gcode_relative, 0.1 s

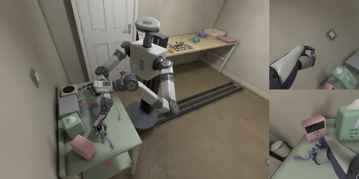R 663 203 797, 14 73 -67, 97 -24 -5, 6, tips 15 32 125, 16 62 125, 6 44 74, -10 41 66, -22 39 59. L 656 153 1132, 53 -36 -77, -63 43 -64, 0, tips 33 -78 95, 29 -110 121, 5 -40 63, -10 -37 59, -22 -37 54. Base. Camera 836 627 1598, -55 -51 -66, -71 70 5

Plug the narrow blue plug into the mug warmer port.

T1 G91 G1 X4.4 Y2.0 Z-2.8 A0.0 B0.0 C0.0 S6.0
